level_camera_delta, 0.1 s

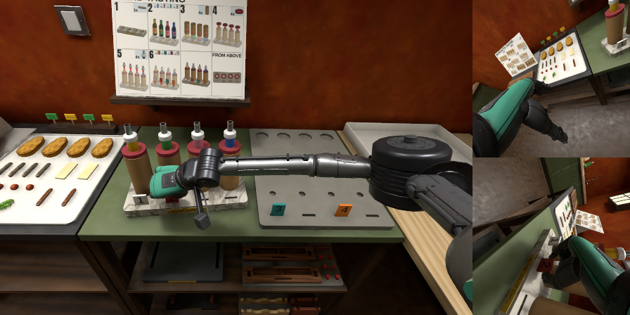R -159 475 429, -8 84 54, -99 -1 -13, 18, tips 15 23 124, 15 69 125, 6 45 63, -10 43 56, -22 42 51. L -486 295 137, 0 100 0, 37 0 -93, 96, tips 15 12 123, 21 -106 124, 4 -106 125, -13 -107 122, -28 -104 102. Base. Head -22 33. Camera 537, 2 62 78, 100 -4 0

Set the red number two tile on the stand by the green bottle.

R500499500500500500501t500498500i500502500m500500500r500500500l500500500 L500500500 B500500500 E501499
